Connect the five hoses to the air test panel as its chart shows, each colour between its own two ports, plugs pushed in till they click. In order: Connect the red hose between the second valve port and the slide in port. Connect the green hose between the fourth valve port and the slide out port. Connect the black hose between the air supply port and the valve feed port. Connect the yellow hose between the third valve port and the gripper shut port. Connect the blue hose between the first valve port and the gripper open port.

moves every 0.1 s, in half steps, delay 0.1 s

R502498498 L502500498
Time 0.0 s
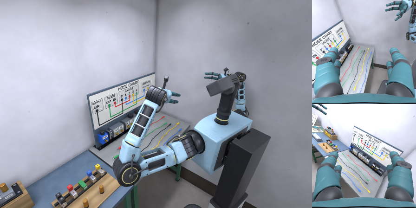C527 R599590520402518502496469595112t519434631i519566631m481566631r481434631e669653506 L516585436524537590594514470112t519566631i519434631m481434631r481566631e478627349

R502496498 L502496498
R502486498e500488500 L502486498e500488500
R501472496e500474500 L501472496e500474500
R501456496e500458500 L501456496e500458500
R501442496e502442502 L502442498e505440493
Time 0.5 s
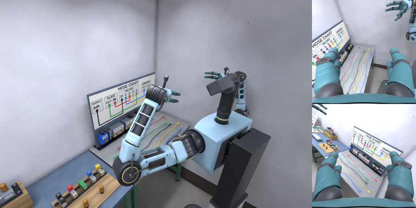C527 R599589521402518502496469595112t519434631i519566631m481566631r481434631e669652506 L516584436524537590594514470112t519566631i519434631m481434631r481566631e478625349

R502434498e504434501 L502434498e508430488
R502432498e502434502 L502434498e506430490
R502434498e502434502 L502434498e505432493
R502440498e500442500 L502440498e502440498
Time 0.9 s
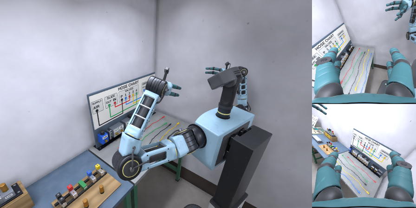C527 R599579520402518502496469595112t519434631i519566631m481566631r481434631e670642506 L516574436524537590594514470112t519566631i519434631m481434631r481566631e479615348

R502442498e500444500 L502440498e500442500
R502442498e500444500 L502442498e500444500
R502444498e498446500 L502444498e498448502
R502446498e500446500 L502446498e498448502
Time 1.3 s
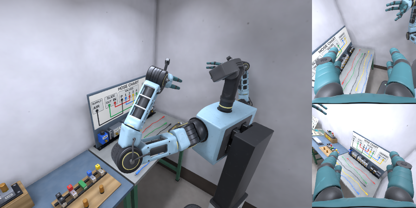C527 R599570520402518502496469595112t519434631i519566631m481566631r481434631e670633506 L516565436524537590594514470112t519566631i519434631m481434631r481566631e479605347

R502446498e500448500 L502446498e500448500
R502446498e500448500 L501446496e500448500
R502446498e500448500 L501446496e500448500
R501448496e500450498 L503448495e498450502
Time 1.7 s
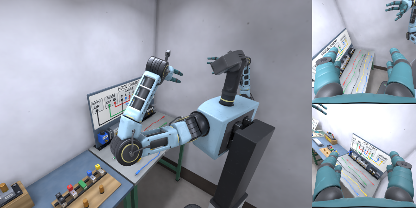C527 R599561520402518502496469595112t519434631i519566631m481566631r481434631e670624506 L516556436524537590594514470112t519566631i519434631m481434631r481566631e479597347

R501446496e498448498 L503446497e497450505
R501450496e495452497 L502450498e492456512
R502460498e493462497 L502460498e491466516
R502474498 L502474498
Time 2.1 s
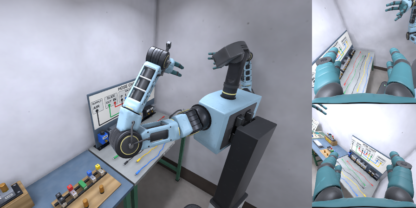C527 R599553520402518502496469595112t519434631i519566631m481566631r481434631e669616506 L516548436524537590594514470112t519566631i519434631m481434631r481566631e479589348

L502488498
hold
hold
hold
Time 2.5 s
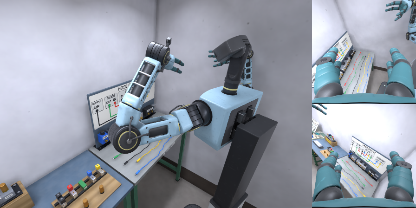C527 R598550521402518502496469595112t519434631i519566631m481566631r481434631e669613506 L516545436524537590594514470112t519566631i519434631m481434631r481566631e478587349

hold
hold
R486512503481494506500t500503500i500497500m500497500r500503500 L496512519496504480500t500497500i500504500m500504500r500496500
R469528507459488511500t500512500i500488500m500488500r500512500 L489528543491508459500t500488500i500512500m500512500r500488500
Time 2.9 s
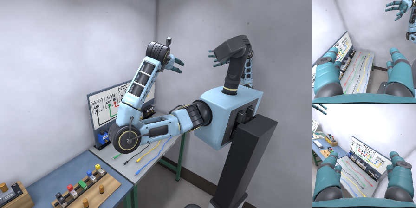C527 R598550520402518502496469595112t519434631i519566631m481566631r481434631e669613506 L516545436524537590594513470112t519566631i519434631m481434631r481566631e478587349

R450546513436480518500 L483550571486510436500t500488500i500512500m500512500r500488500
R436556518419476522500t500511500i500489500m500489500r500511500 L478566589482510420500t500489500i500511500m500511500r500489500
R431564519407474522500t500511499i500490499m500490499r500510499 L479580599478508409500t500489500i500511500m500511500r500489500
R430566517401474524500t500511500i500489500m500489500r500511500 L481588598476506401500t500489500i500511500m500511500r500489500
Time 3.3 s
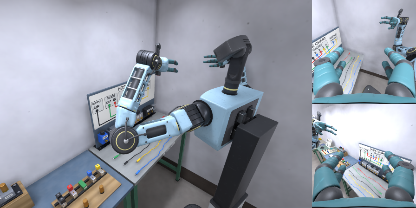C527 R591557522401507487487502599089t519448631i519553632m481553632r481447632e665621504 L514553447540532586591479465089t519552631i519447631m481447631r481553631e476593354

R434568515396476523500t500511500i500489500m500489500r500511500 L484594594475500397500t500489500i500511500m500511500r500489500
R439570511396480521500t500512500i500488500m500488500r500512500 L484602587473496395500t500489500i500511500m500511500r500489500
R443572512394482519500t500512500i500489500m500489500r500511500 L483606582471490396500t500489500i500511500m500511500r500489500
R446574514394484519500t500512500i500489500m500489500r500511500 L482612576471486398500t500489500i500511500m500511500r500489500
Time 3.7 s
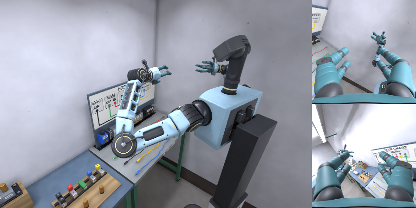C527 R580567525404484477472552581062t519462631i519540631m481540631r481460631e658634498 L511567462555516582565430470062t519538631i519460631m481460631r481540631e476606359

R450578517394488519500t500512500i500488500m500488500r500512500 L480616568470482398500t500488500i500512500m500512500r500488500
R454582516393490517500t500512500i500488500m500488500r500512500 L478620560470478398500t500488500i500512500m500512500r500488500
R461586517393492515500t500505500i500488500m500488500r500512500 L476624550470474398500t500494500i500512500m500512500r500488500
R467588516393494515500t500504500i500494500m500494500r500506500 L476626540470470400500t500495500i500506500m500506500r500494500
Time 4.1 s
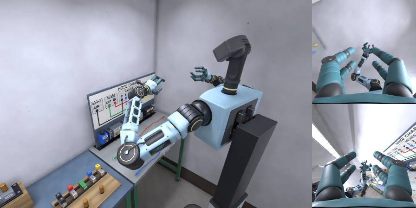C527 R572577528408465483462581544037t519475631i519529632m481529631r481471632e653645486 L508582472554501584525404485038t519526631i519471632m481471632r481529632e482619359

R474592514391498518500i500498499m500498499r500502499 L475628528470468402500t500498499i500502499m500502499r500498499
R480598513391500518500t500507499i500493498m500493498r500507498 L478628519470466402500t500493498i500508497m500508497r500492497
R486602509391502518500t500501500i500499500m500499500r500501500 L478628511470464402500t500499500i500502500m500502500r500498500
R491604506392502520500t500504498i500493498m500493498r500507498 L480628502472462402500t500496499i500507498m500507498r500493498
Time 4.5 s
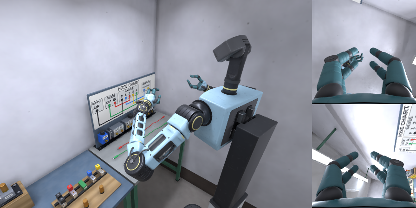C527 R567593531412453509452586484023t519481631i519520630m481520630r481480630e653651470 L503604479534489593466406501023t519519630i519480630m481480630r481520630e490627354

R498608500394506521500t500498501i500501501m500501501r500499501 L482626494472460402500t500493498i500512497m500512497r500488497
R503610497394508521500t500498501 L484624485473458404500t500501501i500499501m500499501r500501501
R508612492394510523500i500502501m500502501r500498501 L487622478473456406500
R512614489395512525500t500499500 L488620474475454405500
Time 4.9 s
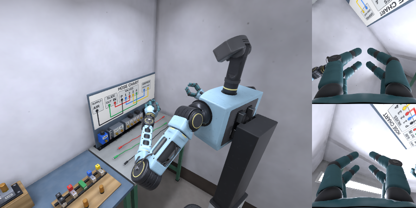C527 R566610532418458538443558442023t519480631i519520631m481520631r481480631e655652453 L499624478507491599422437500015t519516630i519486630m481486630r481515630e497631348

R515616484395516527500 L491620469476452407500
R516620480395520525500 L494620464474450408500t500501500
R519624475395524525500 L497618458472448410500e546520484
R523628473396528523500 L500618453472446410500e548522487
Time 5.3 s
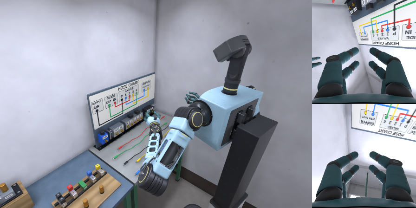C527 R569629531427476564432510427024t519480631i519520631m481520631r481480631e659650440 L496643474481507598403482482023t519520631i519480631m481480631r481520631e503633344

R528634469396532521500 L503618450471444412500e551526491
R531638465397534514500 L505616446471444412500
R534644460395536509500 L506612441469442415500
R537646455396538502500 L509610437468440417500
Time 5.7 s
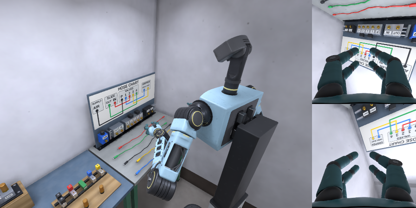C527 R573651527441511580423465447024t519480631i519520631m481520631r481480631e662646432 L496662466463535586414523454024t519520631i519480631m481480631r481520631e511636343

R544648447396538494500 L511604430466438419500
R548644438397536488500e484506491 L514600425464436420500
R550632430398532483500e479510498 L517592420465436424500
R548618422402528481500 L522582422464438428500
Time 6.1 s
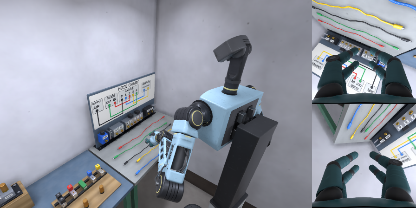C527 R581675519458555572415449489024t519480631i519520631m481520631r481480631e662645430 L497679454460566564451543424024t519520631i519480631m481480631r481520631e519640343

R542592421410520481500 L525568427465444436500
R535568427422514482500 L525552437470452445500
R524540450448506487500 L519534457480468463500
R514520472470502492500 L511518475487482480500
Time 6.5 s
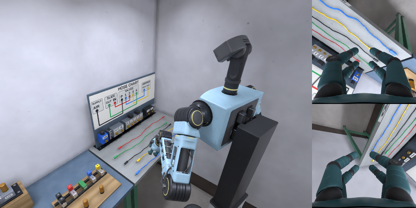C527 R587690506471586543411460521024t519480631i519520631m481520631r481480631e659647430 L501690442471587540490539408024t519520631i519480631m481480631r481520631e526643345

L504506489
hold
hold
hold
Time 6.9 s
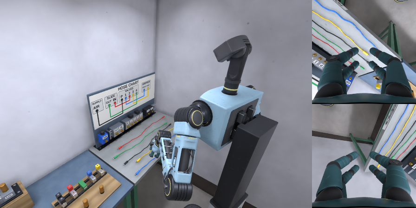C527 R589692504474590535410464525024t519480631i519520631m481520631r481480631e658648431 L502692440474590535497536407024t519520631i519480631m481480631r481520631e528644345

R500500500
hold
B502500502
B510499507
B521497514
B531496522
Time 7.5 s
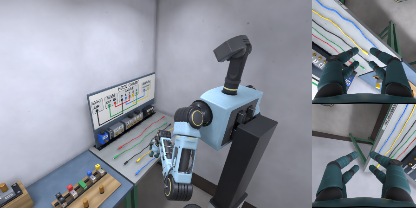C527 R587692504473590535410464524024t519480631i519520631m481520631r481480631e656648433 L502692440474590535498536407024t519520631i519480631m481480631r481520631e527644346

B540495529
B549495534
B555494538
B558494541
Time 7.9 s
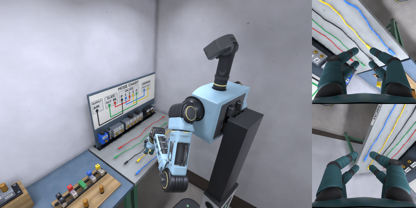C527 R570692518471590532408464516024t519480631i519520631m481520631r481480631e645648453 L490692447471590533506536407024t519520631i519480631m481480631r481520631e524644356

B559494542
B559494542
B557494540
B552495537
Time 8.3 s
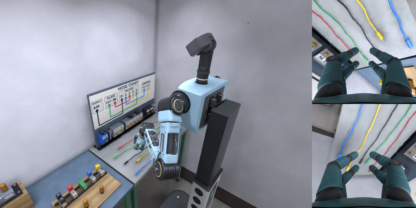C527 R543692536467590528407464505024t519480631i519520631m481520631r481480631e625648480 L472692456467590529517536408024t519520631i519480631m481480631r481520631e517644369

B545495532
B537496526
B528496520
B517498512
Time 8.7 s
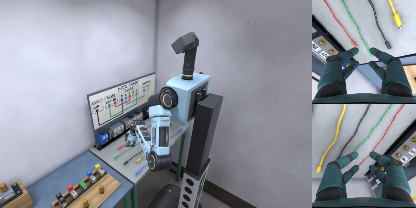C527 R519692548465590525407464496024t519480631i519520631m481520631r481480631e607648500 L456692461465590525526536410024t519520631i519480631m481480631r481520631e511644378

B507499505
hold
hold
hold
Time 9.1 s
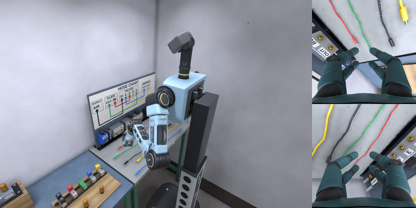C527 R514692550464590524407464494024t519480631i519520631m481520631r481480631e603648504 L453692462464590525528536411024t519520631i519480631m481480631r481520631e509644380

hold
hold
hold
hold
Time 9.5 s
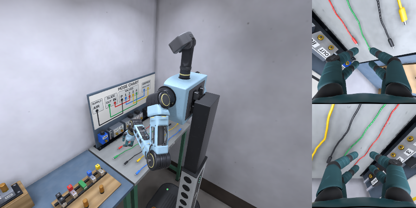C527 R514692550464590524407464494024t519480631i519520631m481520631r481480631e603648504 L454692461464590525528536411024t519520631i519480631m481480631r481520631e509644380

hold
R509502523498506500500 L497502513503496497500
R515506550498512500500 L490508531507490496500
R522510583500522502500 L482512549513482495500
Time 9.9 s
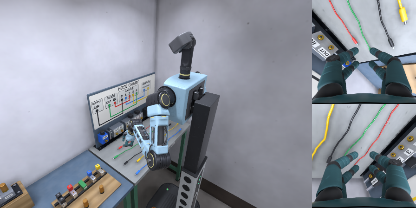C527 R514692550464590524407464494024t519480631i519520631m481520631r481480631e603648504 L454692462464590525529536411024t519520631i519480631m481480631r481520631e509644381

R527514607505534505500 L479516562519476494500
R533518624508546507500 L473522572527468492500
R536522635508554508500 L469528574530460489500
R537524641497558507500 L466536571525456482500
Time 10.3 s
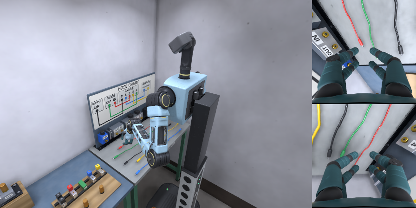C527 R518694565466589530408462508024t519480631i519520631m481520631r481480631e601650507 L450695470464589529540542419024t519520631i519480631m481480631r481520631e509649389

R534530644484556503500 L465544563515454474500
R527544631467550499500 L465550555502458465500
R517556613456542493500 L467550544493464460500
R506558585455532491500 L472546533488474462500
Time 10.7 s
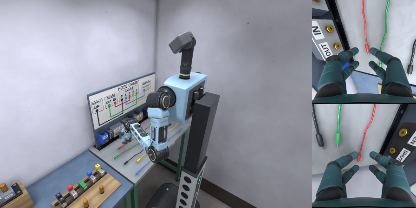C527 R523699587474591534415462537024t519480631i519520631m481520631r481480631e591654515 L444701480468590529563543435024t519520631i519480631m481480631r481520631e509655404

R498552556461522492500 L478536523487482468500
R498534529474514495500 L488524513491488477500
hold
hold
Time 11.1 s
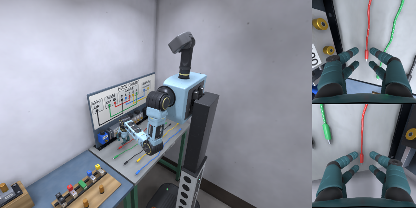C527 R523709598482597516421476556024t519480631i519520631m481520631r481480631e580655528 L440708485482596520577526442024t519520631i519480631m481480631r481520631e502656417

hold
hold
hold
R495522505490500492500 L495522503492500490500
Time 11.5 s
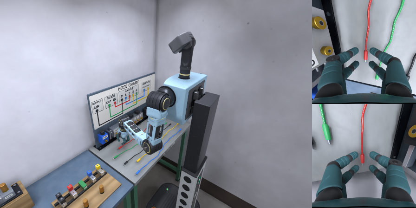C527 R524709599482597514421478558024t519480631i519520631m481520631r481480631e579655530 L441709485484597519578524443024t519520631i519480631m481480631r481520631e501656418

R494542510480500482500 L489544505481500480500
R492560510472500475500 L487560507475500471500
R494564510470500476500 L490564508475500469500
R497556503478500482500 L497556505481500478500
